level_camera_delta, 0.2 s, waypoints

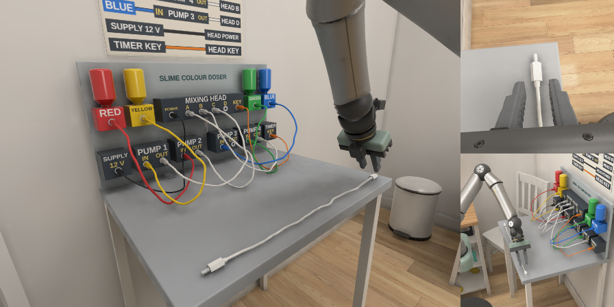R 376 235 634, 47 81 36, 61 0 -79, 25. Camera 287, -1 28 96, 100 4 0

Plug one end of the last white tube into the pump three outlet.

R501503502500500500500
